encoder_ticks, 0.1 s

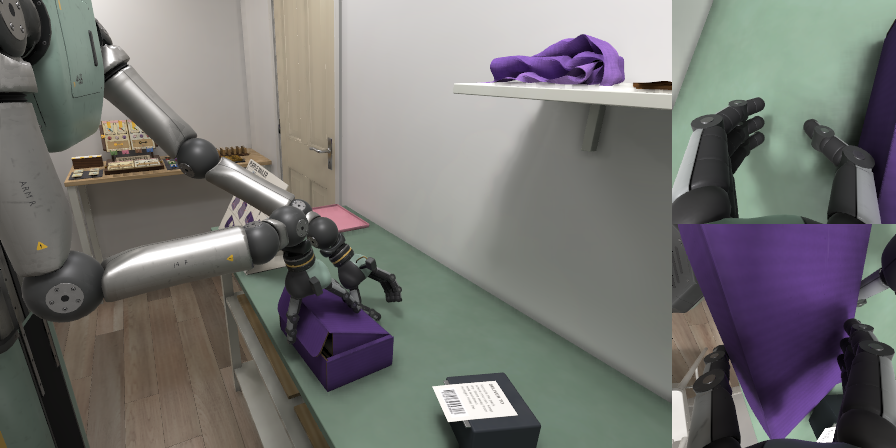R joints 2 4 -14 96 -23 -80 26, 514 -123 89, 27 6 -96, 94 19 28, 126, tips 0 -74 146, 23 74 147, 0 74 147, -23 74 147. L joints 35 0 -49 41 -13 -24 82, 690 -49 45, 56 -36 -75, -81 -41 -41, 46, tips 0 32 145, 23 -31 147, 0 -31 147, -23 -31 147. Torso joints 937. Base. Camera 338 -844 591, 26 90 -36, 96 -28 -1
2070,2099,1883,3140,1790,1142,2349,126,0,-74,146,23,74,147,0,74,147,-23,74,147,2452,2045,1487,2520,1895,1777,2985,46,0,32,145,23,-31,147,0,-31,147,-23,-31,147,937,0,0,2048

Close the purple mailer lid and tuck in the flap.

2091,2069,1908,3137,1777,1097,2338,115,0,-69,148,23,74,146,0,73,147,-23,73,147,2449,2045,1487,2527,1895,1772,2987,49,0,35,145,23,-31,147,0,-30,147,-23,-31,147,937,0,0,2048
